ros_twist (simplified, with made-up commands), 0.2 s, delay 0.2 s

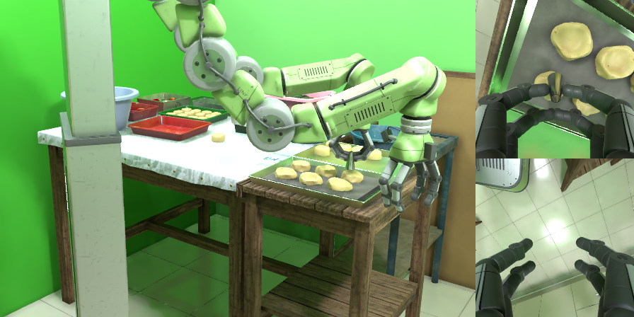R 498 -351 115, 0 0 -100, 98 18 0, 60, tips 18 -38 147, 18 38 147, -18 38 147, -18 -38 147. L 601 60 77, -1 0 -100, -86 50 0, 13, tips 18 15 131, 18 -14 131, -18 -6 131, -18 5 131. Base. Camera -200 -1279 530, 31 91 -28, 95 -32 1

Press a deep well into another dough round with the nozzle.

right_twist: {linear: {x: -0.003, y: 0.000, z: 0.001}, angular: {x: 0.00, y: 0.00, z: 0.00}}
right_gripper: {position: 0.060}
right_thumb: {thumb_x: 0.000, thumb_y: 0.000, thumb_z: 0.000}
right_index: {index_x: 0.000, index_y: 0.000, index_z: 0.000}
right_middle: {middle_x: 0.000, middle_y: 0.000, middle_z: 0.000}
right_ring: {ring_x: 0.000, ring_y: 0.000, ring_z: 0.000}
left_twist: {linear: {x: 0.006, y: 0.003, z: -0.001}, angular: {x: 0.00, y: 0.00, z: 0.00}}
left_gripper: {position: 0.000}
left_thumb: {thumb_x: 0.000, thumb_y: 0.000, thumb_z: 0.000}
left_index: {index_x: 0.000, index_y: 0.000, index_z: 0.000}
left_middle: {middle_x: 0.000, middle_y: 0.000, middle_z: 0.000}
left_ring: {ring_x: 0.000, ring_y: 0.000, ring_z: 0.000}
cmd_vel: {linear: {x: 0.000, y: 0.000}, angular: {z: 0.00}}
